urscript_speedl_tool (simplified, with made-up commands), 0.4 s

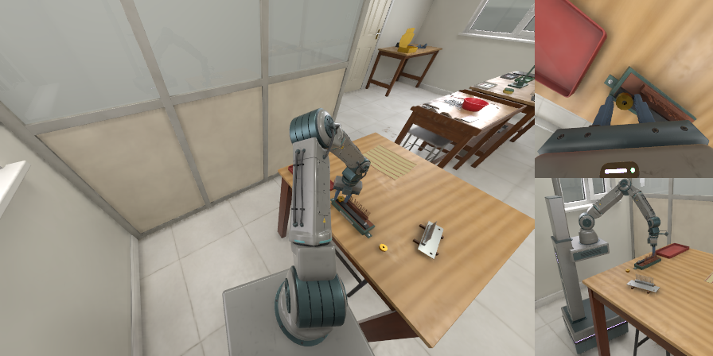R 358 688 536, 0 100 -1, 94 0 -34, 37. Base. Camera 1516, 0 71 70, 100 0 0

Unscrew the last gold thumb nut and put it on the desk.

speedl(in_tool([0.000, 0.000, 0.000, 0.01, -0.01, 0.91]), a=5)
rq_move(169)
set_base([0.000, 0.000, 0.000])
